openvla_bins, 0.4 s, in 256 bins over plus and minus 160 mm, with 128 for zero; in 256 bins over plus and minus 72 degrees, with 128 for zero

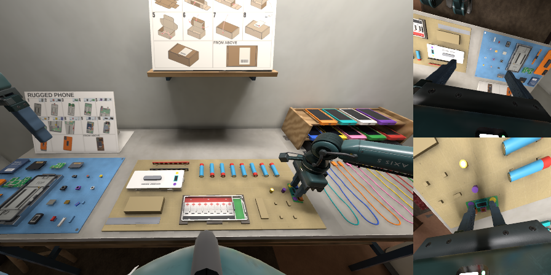R 330 188 506, 0 79 61, 15 -61 78, 33. L -402 -4 288, 0 79 61, -100 0 0, 110. Base. Head 0 38. Camera 495, 0 -79 -61

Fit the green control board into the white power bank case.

128 131 130 128 128 128 27 128 128 128 128 128 128 255 128 128 128 128 128
